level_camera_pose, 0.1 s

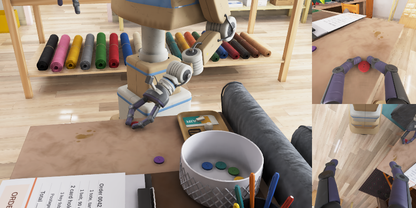R -292 220 1050, 0 100 0, 59 0 -81, 126, tips 0 -74 146, 0 74 147. L -74 526 807, -64 46 -62, -69 0 72, 13, tips 0 15 146, 0 -14 147. Camera 538, 0 49 87, 100 0 0
R427555513500600500559500419126t500500500i500500500 L482632452436546438431500572013t500500500i500500500

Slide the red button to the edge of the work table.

L482631453436546438431500572013
